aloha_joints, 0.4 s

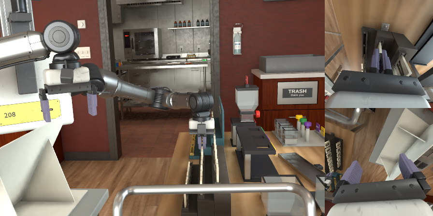R joints 103 6 -84 72 -80 101 -112, 552 45 357, 0 0 -100, 0 -100 0, 94. L joints -40 63 43 112 71 -97 -32, 288 589 108, 0 0 -100, 57 82 0, 5. Torso joints 280. Base. Camera 1329 -110 508, -87 45 -19, 46 88 -5
[-0.693, 1.106, 0.747, 1.959, 1.247, -1.698, -0.553, 0.05, 1.796, 0.097, -1.466, 1.260, -1.393, 1.757, -1.949, 1.00, 0.280, 0.000, 0.000, 0.000]

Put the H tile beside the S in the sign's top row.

[-0.692, 1.110, 0.788, 1.978, 1.266, -1.741, -0.544, 0.00, 1.796, 0.096, -1.466, 1.260, -1.393, 1.757, -1.949, 1.00, 0.280, 0.000, 0.000, 0.000]
